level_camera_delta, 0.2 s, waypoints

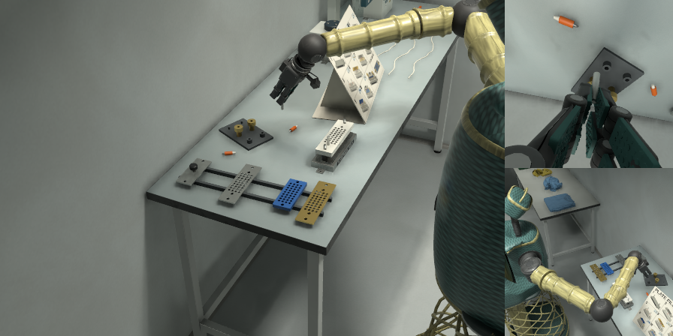R 35 971 1748, -44 84 32, -59 0 -81, 7. Base. Camera 1140, -3 58 81, 100 5 0

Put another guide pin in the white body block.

R650490470499525499493 B500500500
